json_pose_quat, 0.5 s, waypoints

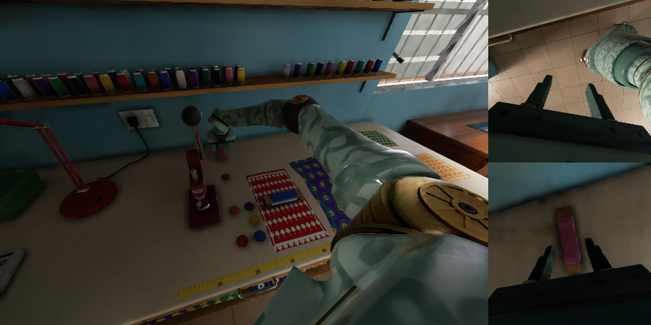R 693 -436 193, 40 -25 -88, -52 -85 0, 53. L 334 238 266, 0 0 -100, -82 -57 0, 59. Base. Head -45 40. Camera 165 -60 634, 54 -54 -64, -71 -71 0
{"right": {"position": [0.693, -0.436, 0.193], "rotation": [0.065, 0.933, -0.264, 0.233], "gripper": 0.053}, "left": {"position": [0.334, 0.238, 0.266], "rotation": [0.002, 0.886, -0.463, -0.001], "gripper": 0.059}, "base": [0.000, 0.000, 0.000], "head": [-0.785, 0.697]}

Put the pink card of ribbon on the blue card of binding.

{"right": {"position": [0.704, -0.441, 0.171], "rotation": [0.067, 0.929, -0.277, 0.237], "gripper": 0.052}}
